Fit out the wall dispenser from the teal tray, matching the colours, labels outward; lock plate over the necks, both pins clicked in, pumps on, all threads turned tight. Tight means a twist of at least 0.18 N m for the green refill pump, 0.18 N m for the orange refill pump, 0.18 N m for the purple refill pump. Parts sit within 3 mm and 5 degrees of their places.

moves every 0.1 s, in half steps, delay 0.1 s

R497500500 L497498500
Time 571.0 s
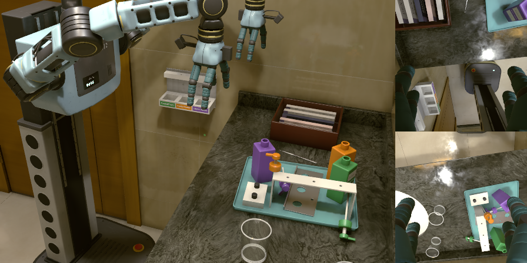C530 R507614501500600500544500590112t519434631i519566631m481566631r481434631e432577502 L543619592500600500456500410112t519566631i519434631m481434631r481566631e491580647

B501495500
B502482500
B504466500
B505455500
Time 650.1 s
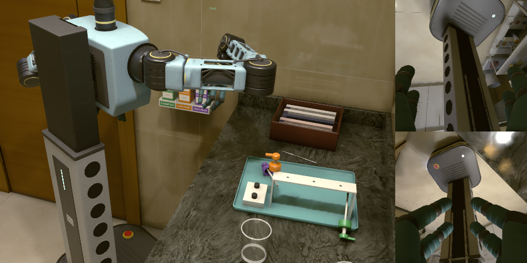C530 R511675597460590484512489401022t519481631i519520631m481519631r481481631e541620530 L410711644497583444596488476112t519566631i519434631m481434631r481566631e342662644

R534524384451636494500
R532524385451636494500
R532524385449636493500
R531522386451636491500
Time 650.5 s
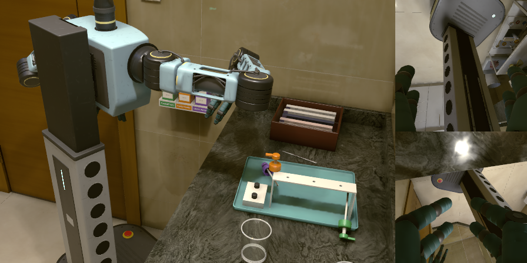C530 R517678580454589493445466424022t519481631i519520631m481519631r481481631e532620508 L410711644496583444596488476112t519566631i519434631m481434631r481566631e342662644

R529522388451636491500e405500386
R528520386454634491500e393500394
R525520386454634491500e387502403 Le500506500
R525518386455636490500e381498414
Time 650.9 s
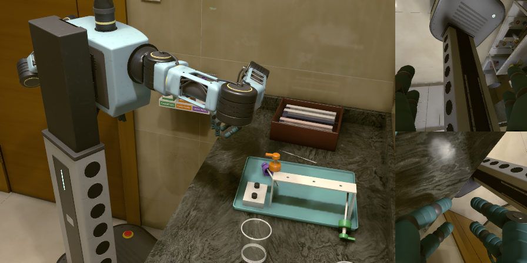C530 R521681565456590502412458479022t519481631i519520631m481519631r481481631e517620491 L410711644496583444596488476112t519566631i519434631m481434631r481566631e342663644

R522516386455636490500e378494425
R521514388457636489500e378492436
R522512386459636486500e377486451
R525510386461636482500e380482462
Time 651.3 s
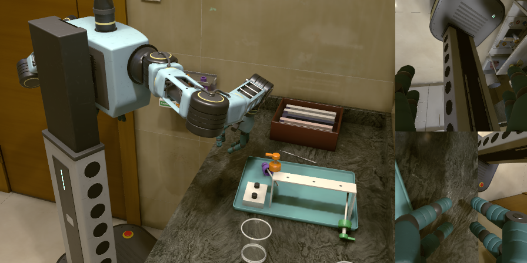C530 R525684548466594510422466552022t519481631i519520631m481519631r481481631e498619480 L410711644496583444596488476112t519566631i519434631m481434631r481566631e342663644

R534504387461636476500e385480471
R544500385464634470500e395480481
R552494386467630471500e414484490
R556494390473622474500e431492493
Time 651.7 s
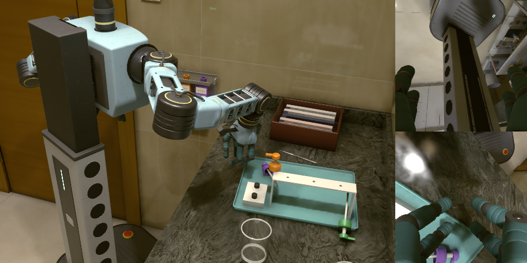C530 R531685530485599509475488596022t519481631i519520631m481519631r481481631e481616476 L410711644496583444596488476112t519566631i519434631m481434631r481566631e342663644

R548508411481596480500e460494499
R538524435488568487500e483498499
R523526463493538493500
hold
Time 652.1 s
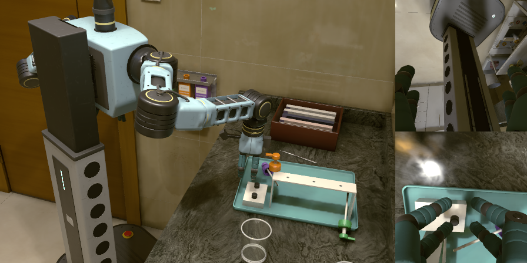C530 R538686516498600503524498597022t519481631i519520631m481519631r481481631e476615476 L410710644497583444596488476112t519566631i519434631m481434631r481566631e342663644

hold
hold
hold
hold
